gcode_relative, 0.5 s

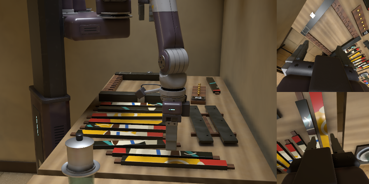R 22 -631 69, 0 0 -100, -57 -82 0, 50. L 421 207 342, 0 0 -100, 0 -100 0, 94. Base. Camera -483 -1375 456, 46 85 -26, 88 -48 0

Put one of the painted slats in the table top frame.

T1 G91 G1 X2.9 Y-5.1 Z0.3
